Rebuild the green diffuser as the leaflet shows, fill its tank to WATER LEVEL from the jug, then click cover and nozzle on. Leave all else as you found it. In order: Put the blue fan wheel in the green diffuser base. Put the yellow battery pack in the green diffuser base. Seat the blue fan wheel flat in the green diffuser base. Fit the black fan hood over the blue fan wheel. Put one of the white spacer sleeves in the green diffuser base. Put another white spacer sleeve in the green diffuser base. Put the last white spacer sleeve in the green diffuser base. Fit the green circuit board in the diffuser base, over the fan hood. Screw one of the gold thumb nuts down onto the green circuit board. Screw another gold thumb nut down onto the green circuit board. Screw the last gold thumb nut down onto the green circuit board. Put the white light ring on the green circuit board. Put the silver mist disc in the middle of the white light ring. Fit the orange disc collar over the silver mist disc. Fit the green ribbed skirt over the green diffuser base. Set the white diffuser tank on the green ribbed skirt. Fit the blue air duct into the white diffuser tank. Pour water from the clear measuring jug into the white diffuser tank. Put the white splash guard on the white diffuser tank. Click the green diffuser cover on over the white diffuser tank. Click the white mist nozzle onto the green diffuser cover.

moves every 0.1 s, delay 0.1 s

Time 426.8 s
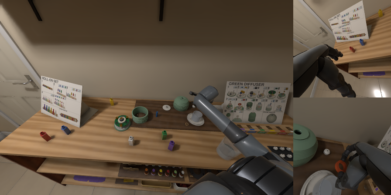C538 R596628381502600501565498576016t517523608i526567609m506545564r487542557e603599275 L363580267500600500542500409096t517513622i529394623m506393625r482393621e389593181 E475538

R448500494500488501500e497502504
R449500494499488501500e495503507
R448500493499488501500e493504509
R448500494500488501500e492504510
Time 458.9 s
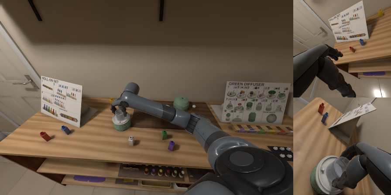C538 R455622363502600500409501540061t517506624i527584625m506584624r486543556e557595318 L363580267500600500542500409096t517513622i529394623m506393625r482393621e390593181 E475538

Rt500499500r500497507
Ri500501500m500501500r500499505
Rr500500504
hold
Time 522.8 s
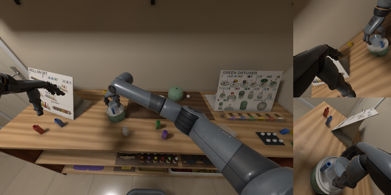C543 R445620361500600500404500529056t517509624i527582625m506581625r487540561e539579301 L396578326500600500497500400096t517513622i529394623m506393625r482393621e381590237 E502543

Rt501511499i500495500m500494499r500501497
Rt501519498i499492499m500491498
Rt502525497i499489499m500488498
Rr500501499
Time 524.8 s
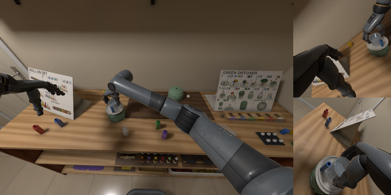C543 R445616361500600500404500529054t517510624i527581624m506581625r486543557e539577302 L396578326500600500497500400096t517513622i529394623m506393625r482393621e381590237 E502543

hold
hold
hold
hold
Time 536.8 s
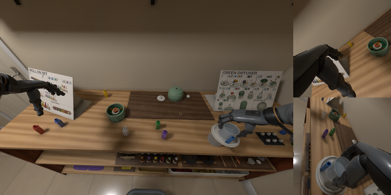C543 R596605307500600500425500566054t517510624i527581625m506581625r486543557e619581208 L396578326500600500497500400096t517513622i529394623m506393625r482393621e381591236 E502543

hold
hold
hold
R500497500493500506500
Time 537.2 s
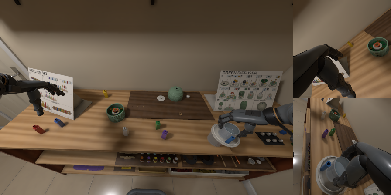C543 R596605307500600500425500566054t517510624i527581625m506581625r486543557e619581208 L396578326500600500497500400096t517513622i529394623m506393625r482393621e381591236 E502543

R500495501485500513500
R502494502482500515500
R502494502483500515500
R502495502486501513500
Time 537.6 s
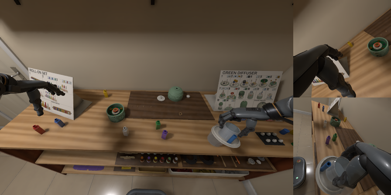C543 R595603307479595476425500566054t517510624i527581625m506581625r486543557e623577218 L396578326500600500497500400096t517513622i529394623m506393625r482393621e380591236 E502543

R501495501490500509500
R500496500492500507500
R501497501494500505500
R501498501495500504500
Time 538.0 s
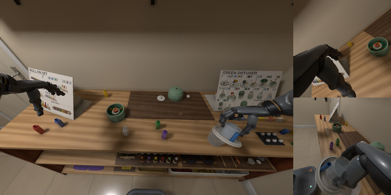C543 R595602307468588464425500566054t517510624i527581625m506581625r486543557e624576224 L396578326500600500497500400096t517513622i529394623m506393625r482393621e381591237 E502543

R501498501496501504500
R500498500496501503500
R500498500497500503500e502495504
R500499500498500503500
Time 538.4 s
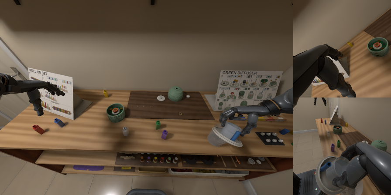C543 R595601307463583459425500566054t517510624i527581625m506581625r486543557e625575226 L396578326500600500497500400096t517513622i529394623m506393625r482393621e381591237 E502543

R500499500498500502500
hold
hold
hold
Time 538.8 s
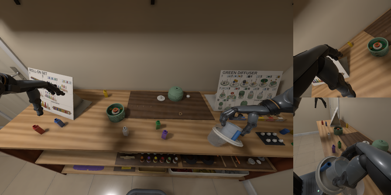C543 R595601307462582457425500566054t517510624i527581625m506581625r486543557e625574226 L396578326500600500497500400096t517513622i529394623m506393625r482393621e380590237 E502543

hold
hold
hold
hold
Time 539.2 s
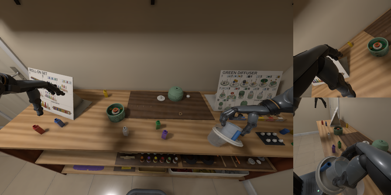C543 R595601307462582457425500566054t517510624i527581625m506581625r486543557e625574226 L396578326500600500497500400096t517513622i529394623m506393625r482393621e381591237 E502543

hold
hold
hold
hold
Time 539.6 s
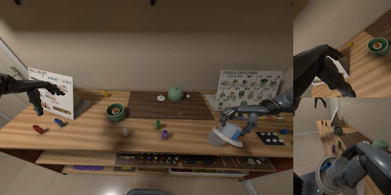C543 R595601307462582457425500566054t517510624i527581625m506581625r486543557e625574226 L396578326500600500497500400096t517513622i529394623m506393625r482393621e381591237 E502543

hold
hold
hold
hold
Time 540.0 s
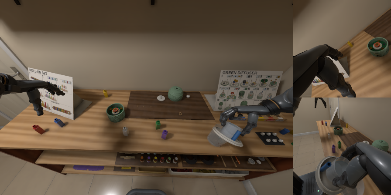C543 R595601307462582457425500566054t517510624i527581625m506581625r486543557e625574226 L396578326500600500497500400096t517513622i529394623m506393625r482393621e381591237 E502543

hold
hold
hold
hold
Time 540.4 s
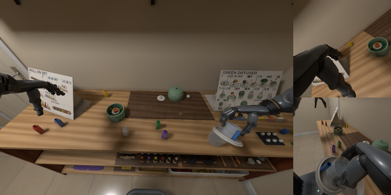C543 R595601307462582457425500566054t517510624i527581625m506581625r486543557e625574226 L396578326500600500497500400096t517513622i529394623m506393625r482393621e381591237 E502543

hold
hold
hold
hold
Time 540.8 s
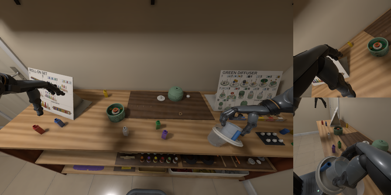C543 R595601307462582457425500566054t517510624i527581625m506581625r486543557e625574226 L396578326500600500497500400096t517513622i529394623m506393625r482393621e381591237 E502543

hold
hold
hold
hold
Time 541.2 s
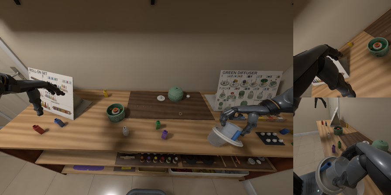C543 R595601307462582457425500566054t517510624i527581625m506581625r486543557e625574226 L396578326500600500497500400096t517513622i529394623m506393625r482393621e381591237 E502543

hold
Rt503526496m499487497
hold
hold
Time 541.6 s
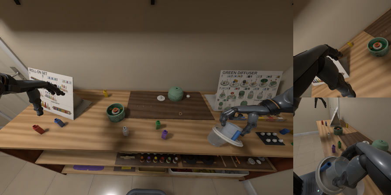C543 R595601307462582457425500566054t517510624i527581625m506581625r486543557e625574226 L396578326500600500497500400096t517513622i529394623m506393625r482393621e381591237 E502543

hold
hold
hold
hold
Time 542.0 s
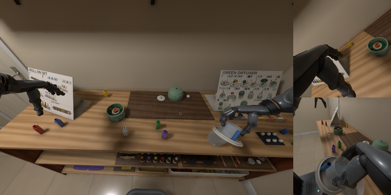C543 R595601307462582457425500566054t517510624i527581625m506581625r486543557e625574226 L396578326500600500497500400096t517513622i529394623m506393625r482393621e381591237 E502543

hold
hold
hold
hold
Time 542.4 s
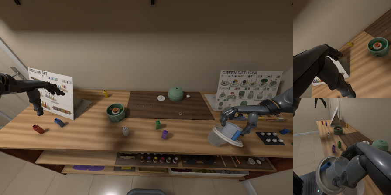C543 R595601307462582457425500566054t517510624i527581625m506581625r486543557e625574226 L396578326500600500497500400096t517513622i529394623m506393625r482393621e381591237 E502543

hold
hold
hold
hold
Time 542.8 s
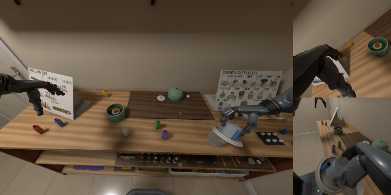C543 R595601307462582457425500566054t517510624i527581625m506581625r486543557e625574226 L396578326500600500497500400096t517513622i529394623m506393625r482393621e381591237 E502543

hold
hold
hold
hold
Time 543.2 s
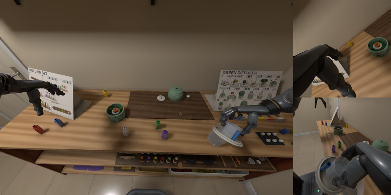C543 R595601307462582457425500566054t517510624i527581625m506581625r486543557e625574226 L396578326500600500497500400096t517513622i529394623m506393625r482393621e381591237 E502543

hold
hold
hold
hold
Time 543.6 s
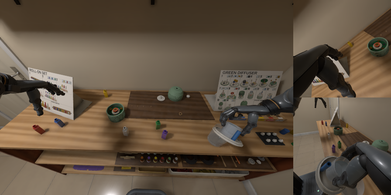C543 R595601307462582457425500566054t517510624i527581625m506581625r486543557e625574226 L396578326500600500497500400096t517513622i529394623m506393625r482393621e381591237 E502543

hold
hold
hold
hold
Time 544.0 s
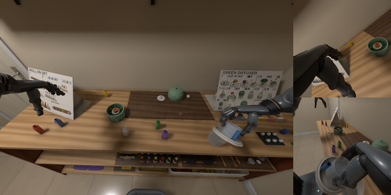C543 R595601307462582457425500566054t517510624i527581625m506581625r486543557e625574226 L396578326500600500497500400096t517513622i529394623m506393625r482393621e381591237 E502543

hold
hold
hold
hold
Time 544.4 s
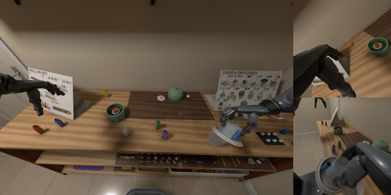C543 R595601307462582457425500566054t517510624i527581625m506581625r486543557e625574226 L396578326500600500497500400096t517513622i529394623m506393625r482393621e381591237 E502543

hold
hold
hold
hold
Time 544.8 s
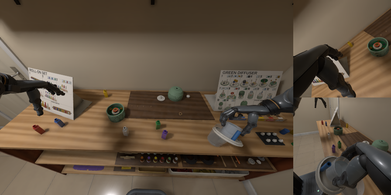C543 R595601307462582457425500566054t517510624i527581625m506581625r486543557e625574226 L396578326500600500497500400096t517513622i529394623m506393625r482393621e381591237 E502543

hold
hold
hold
hold
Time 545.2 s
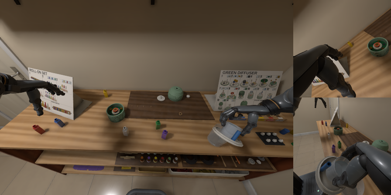C543 R595601307462582457425500566054t517510624i527581625m506581625r486543557e625574226 L396578326500600500497500400096t517513622i529394623m506393625r482393621e381591237 E502543

hold
hold
hold
hold
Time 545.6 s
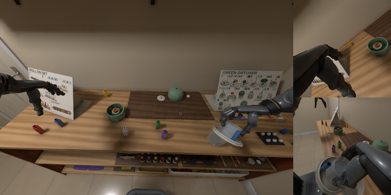C543 R595601307462582457425500566054t517510624i527581625m506581625r486543557e625574226 L396578326500600500497500400096t517513622i529394623m506393625r482393621e381591237 E502543

hold
hold
hold
Rt501525496i500488499m499487497
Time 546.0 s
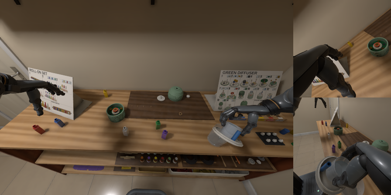C543 R595601307462582457425500566054t517510624i527581625m506581625r486543557e625574226 L396578326500600500497500400096t517513622i529394623m506393625r482393621e381591237 E502543

hold
hold
hold
hold
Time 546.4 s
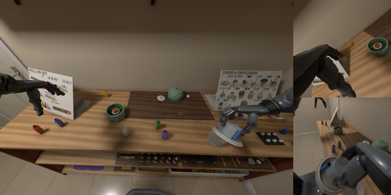C543 R595601307462582457425500566054t517510624i527581625m506581625r486543557e625574226 L396578326500600500497500400096t517513622i529394623m506393625r482393621e381591237 E502543

hold
hold
hold
hold
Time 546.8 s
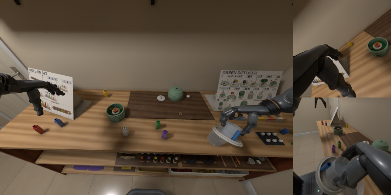C543 R595601307462582457425500566054t517510624i527581625m506581625r486543557e625574226 L396578326500600500497500400096t517513622i529394623m506393625r482393621e381591237 E502543

hold
hold
hold
hold
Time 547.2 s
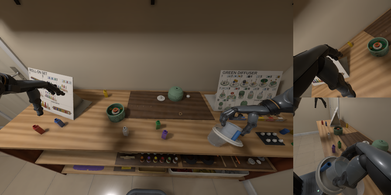C543 R595601307462582457425500566054t517510624i527581625m506581625r486543557e625574226 L396578326500600500497500400096t517513622i529394623m506393625r482393621e381591237 E502543

hold
hold
hold
Rt503525496i500488499m499487497
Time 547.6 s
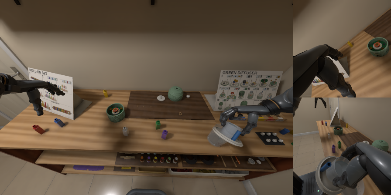C543 R595601307462582457425500566054t517510624i527581625m506581625r486543557e625574226 L396578326500600500497500400096t517513622i529394623m506393625r482393621e381591237 E502543

hold
hold
hold
hold
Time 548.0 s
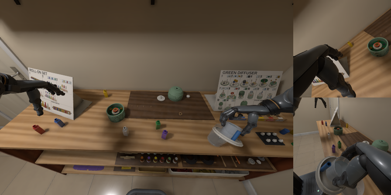C543 R595601307462582457425500566054t517510624i527581625m506581625r486543557e625574226 L396578326500600500497500400096t517513622i529394623m506393625r482393621e381591237 E502543

hold
hold
hold
hold
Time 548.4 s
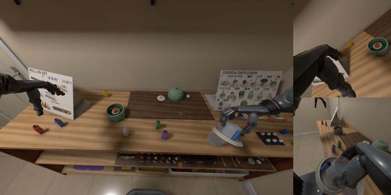C543 R595601307462582457425500566054t517510624i527581625m506581625r486543557e625574226 L396578326500600500497500400096t517513622i529394623m506393625r482393621e381591237 E502543

hold
hold
hold
hold
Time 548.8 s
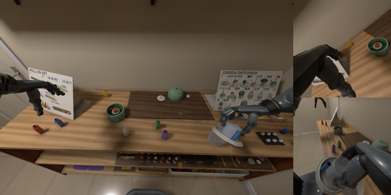C543 R595601307462582457425500566054t517510624i527581625m506581625r486543557e625574226 L396578326500600500497500400096t517513622i529394623m506393625r482393621e381591237 E502543

hold
hold
hold
hold
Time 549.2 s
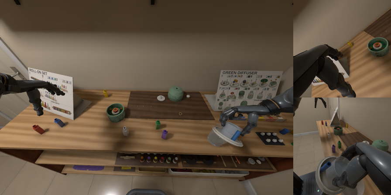C543 R595601307462582457425500566054t517510624i527581625m506581625r486543557e625574226 L396578326500600500497500400096t517513622i529394623m506393625r482393621e381591237 E502543

hold
hold
hold
hold
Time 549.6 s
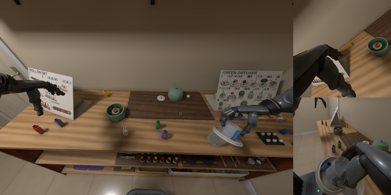C543 R595601307462582457425500566054t517510624i527581625m506581625r486543557e625574226 L396578326500600500497500400096t517513622i529394623m506393625r482393621e381591237 E502543

hold
hold
hold
hold
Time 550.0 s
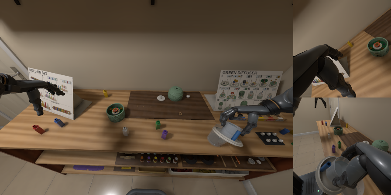C543 R595601307462582457425500566054t517510624i527581625m506581625r486543557e625574226 L396578326500600500497500400096t517513622i529394623m506393625r482393621e381591237 E502543

hold
hold
hold
hold
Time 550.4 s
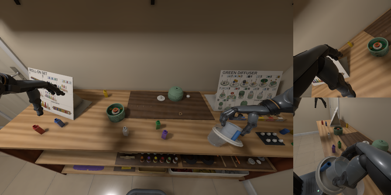C543 R595601307462582457425500566054t517510624i527581625m506581625r486543557e625574226 L396578326500600500497500400096t517513622i529394623m506393625r482393621e381591237 E502543

hold
hold
hold
hold
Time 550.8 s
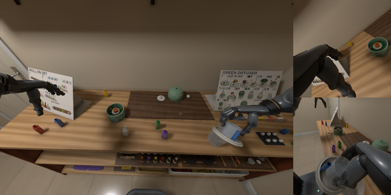C543 R595601307462582457425500566054t517510624i527581625m506581625r486543557e625574226 L396578326500600500497500400096t517513622i529394623m506393625r482393621e381591237 E502543

hold
hold
hold
hold
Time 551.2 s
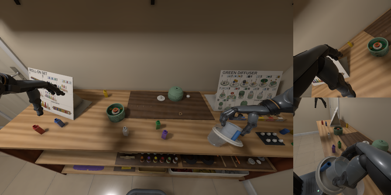C543 R595601307462582457425500566054t517510624i527581625m506581625r486543557e625574226 L396578326500600500497500400096t517513622i529394623m506393625r482393621e381591237 E502543

hold
hold
hold
hold
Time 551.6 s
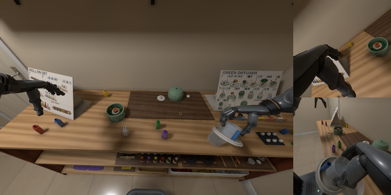C543 R595601307462582457425500566054t517510624i527581625m506581625r486543557e625574226 L396578326500600500497500400096t517513622i529394623m506393625r482393621e381591237 E502543

hold
hold
hold
hold
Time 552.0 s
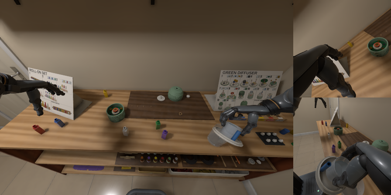C543 R595601307462582457425500566054t517510624i527581625m506581625r486543557e625574226 L396578326500600500497500400096t517513622i529394623m506393625r482393621e381591237 E502543

hold
hold
hold
hold
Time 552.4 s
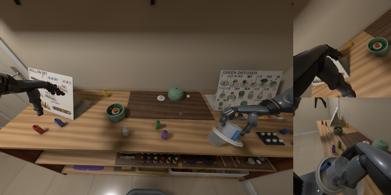C543 R595601307462582457425500566054t517510624i527581625m506581625r486543557e625574226 L396578326500600500497500400096t517513622i529394623m506393625r482393621e381591237 E502543

hold
hold
hold
hold
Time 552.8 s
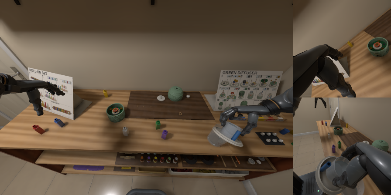C543 R595601307462582457425500566054t517510624i527581625m506581625r486543557e625574226 L396578326500600500497500400096t517513622i529394623m506393625r482393621e381591237 E502543

hold
hold
hold
hold
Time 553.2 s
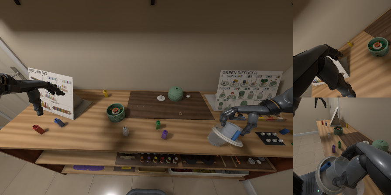C543 R595601307462582457425500566054t517510624i527581625m506581625r486543557e625574226 L396578326500600500497500400096t517513622i529394623m506393625r482393621e381591237 E502543

hold
hold
hold
hold
